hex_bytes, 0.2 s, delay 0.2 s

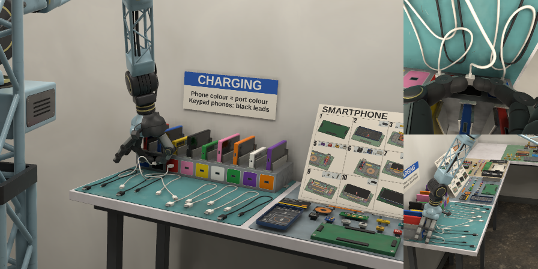R -130 459 1781, 17 97 19, -90 7 42, 8, tips 0 -17 159, 30 126 155, 0 14 161, -30 126 156. Camera 495, 1 20 98, 100 -5 0

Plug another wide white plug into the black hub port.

7FD8028017E37CF824FFF800800800800800800800800800800800800
